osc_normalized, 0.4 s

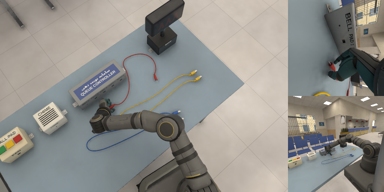R 600 104 11, -3 -50 -87, 100 -7 1, 16, tips 11 19 103, 13 59 104, 6 37 60. Base. Camera 190 163 1183, 30 -18 -94, -52 -85 0

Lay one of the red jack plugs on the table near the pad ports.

[0.003, -0.016, 0.106, -0.001, 0.003, 0.024, 1.00, 0.001, 0.090, -0.010, 0.008, -0.079, -0.010, 0.000, -0.002, -0.016, 0.000, 0.000, 0.000]
